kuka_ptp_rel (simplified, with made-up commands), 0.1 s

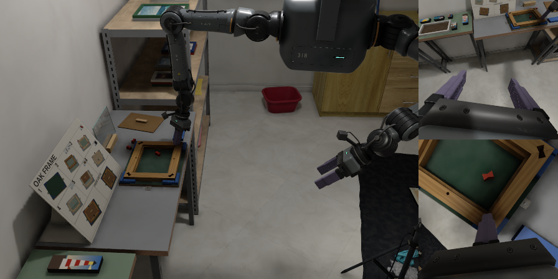R joints 7 96 -101 106 19 -19 -58, 88 -602 39, 24 -19 -95, -61 -79 0, 0. L joints 77 40 -92 96 -38 13 -136, 522 15 270, 6 -74 -66, -97 11 -22, 94. Torso joints 608. Base. Camera 1530 -115 1061, -81 -19 -56, -21 98 -2

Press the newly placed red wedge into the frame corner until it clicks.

R: PTP_REL {A1 -0.04, A2 1.68, A3 0.20, A4 1.28, A5 -0.10, A6 0.41, A7 -0.09}
L: PTP_REL {A1 -0.05, A2 -0.18, A3 0.03, A4 -0.08, A5 0.08, A6 -0.06, A7 0.06}
